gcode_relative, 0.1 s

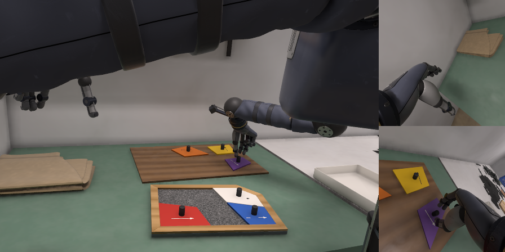R 246 -604 57, 0 0 -100, -38 -92 0, 29, tips 15 25 124, 24 68 126, 6 68 125, -10 40 66, -21 39 59. L 504 76 329, 0 0 -100, -100 0 0, 96, tips 15 12 123, 21 -106 124, 4 -106 125, -13 -107 122, -28 -104 102. Base. Camera 143 520 456, 26 -93 -27, -96 -29 7

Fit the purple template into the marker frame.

T1 G91 G1 X0.6 Y-0.2 Z-7.0 A0.0 B0.0 C0.0 S24.1
T1 M100 (index) 0.0 1.4 0.7
